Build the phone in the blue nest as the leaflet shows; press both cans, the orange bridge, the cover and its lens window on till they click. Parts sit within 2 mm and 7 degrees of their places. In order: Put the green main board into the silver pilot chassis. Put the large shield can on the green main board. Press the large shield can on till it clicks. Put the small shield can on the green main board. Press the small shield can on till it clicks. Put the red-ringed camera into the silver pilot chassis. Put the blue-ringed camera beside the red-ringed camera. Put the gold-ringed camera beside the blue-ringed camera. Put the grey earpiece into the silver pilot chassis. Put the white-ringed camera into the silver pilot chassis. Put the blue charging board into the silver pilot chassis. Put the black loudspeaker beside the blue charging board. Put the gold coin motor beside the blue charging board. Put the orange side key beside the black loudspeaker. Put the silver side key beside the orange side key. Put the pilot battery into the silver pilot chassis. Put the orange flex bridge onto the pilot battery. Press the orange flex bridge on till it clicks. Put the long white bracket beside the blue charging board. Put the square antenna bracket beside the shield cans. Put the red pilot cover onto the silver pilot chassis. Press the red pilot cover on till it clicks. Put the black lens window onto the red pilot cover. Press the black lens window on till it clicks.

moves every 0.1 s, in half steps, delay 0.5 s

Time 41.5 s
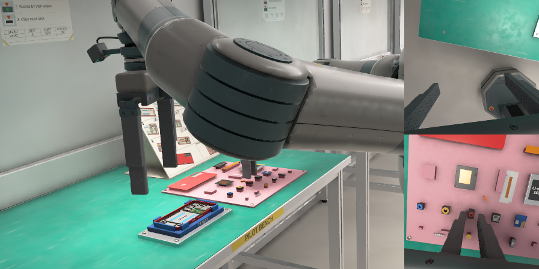C512 R530608609500600500556500583023e599544658 L481556450500600500526500597128e514514376

R500508500
R502502499
hold
hold
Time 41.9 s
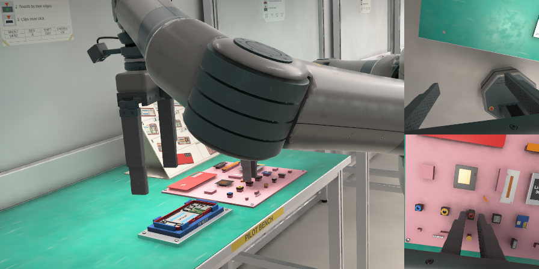C512 R530610609500600500557500582023e599543658 L481556450500600500526500597128e514514376

hold
hold
R502498499
R500498497
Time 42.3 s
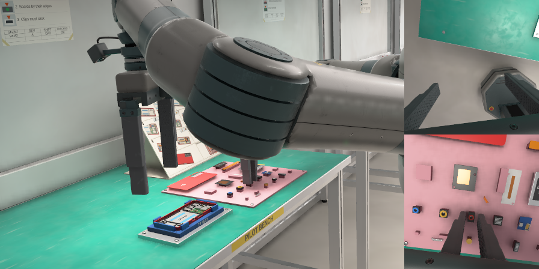C512 R530612609500600500558500582023e599544658 L481556450500600500526500597128e514514376

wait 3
R502498499500500500487
hold
hold
R502498499500500500497
R502496499
R502482499
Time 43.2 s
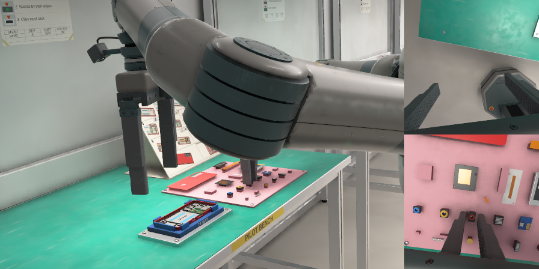C512 R529612608500600500558500582023e599544658 L481556450500600500526500597128e514514376

R498464494
R480444475
R460438450
R438450424
R424472407
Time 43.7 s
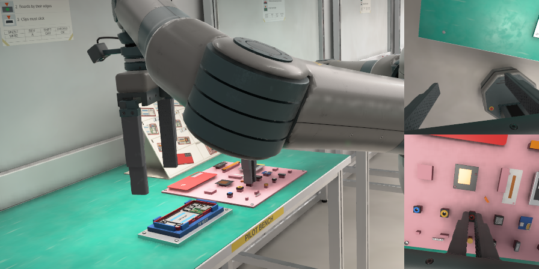C512 R529612608500600500558500582012e598544658 L481556450500600500526500597128e514514376

R416488398
R416496393e377496432 Le498502501
R416498393
R415498393
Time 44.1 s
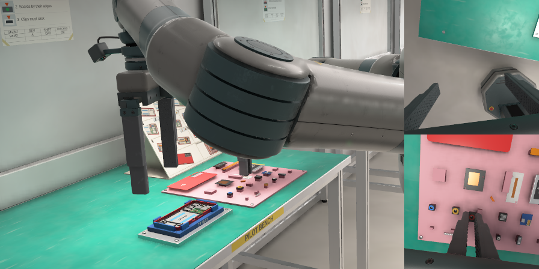C512 R525603603500600500558500582012e594542657 L482556450500600500526500597128e514514376

R414498395500498503500
R415498396
R418502399498498501500
R425510406
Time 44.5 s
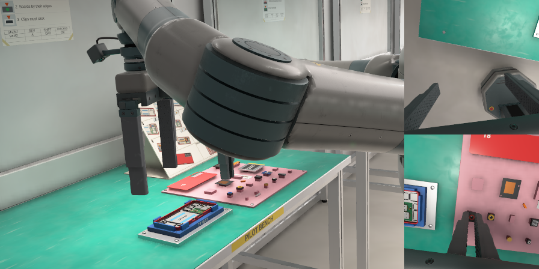C512 R511601587501600500558500582012e574541647 L481556450500600500526500597128e514514376

R443520428
R463528453
R483522478e480506475
Re491500489
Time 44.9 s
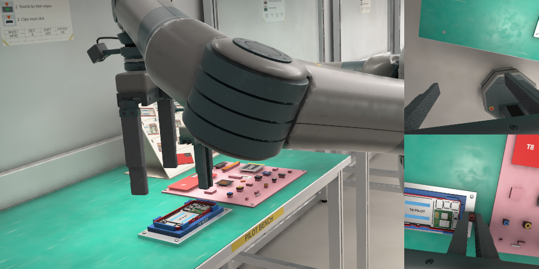C512 R498601571500600500557500582012e555541634 L481556449500600500526500597128e515514376

hold
hold
hold
hold
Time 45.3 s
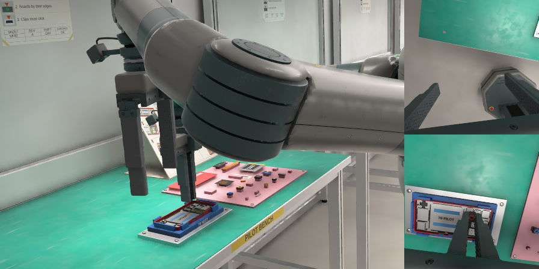C512 R487605557501600500557500582012e544543621 L481556449500600500526500597128e515514376

hold
hold
R502498503
hold
hold
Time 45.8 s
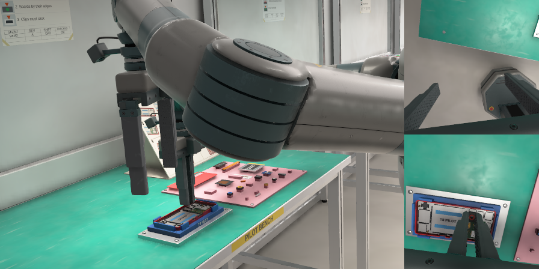C512 R486606557500600500557500582012e543542620 L481556449500600500526500597128e515514376

hold
R503508500
R503516500
R503520500
R501516502
hold
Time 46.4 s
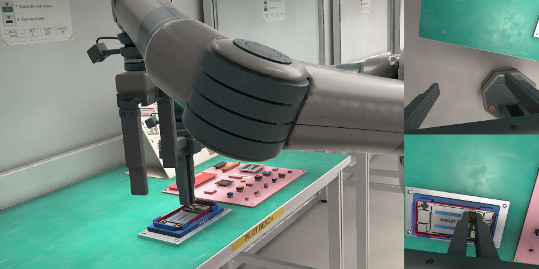C512 R486606557500600499557500582012e543542620 L481556449500600500526500597128e515514376

hold
hold
hold
R503498500500500500504
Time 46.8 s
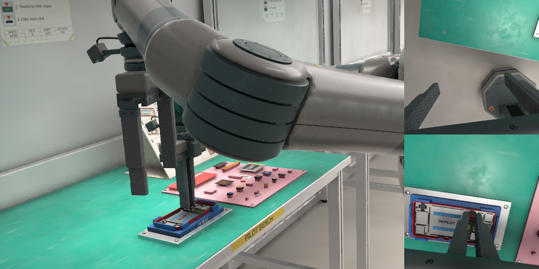C512 R486608557500600499557500582012e543544620 L481556449500600500526500597128e515514376

hold
hold
hold
R503492500
R501478502
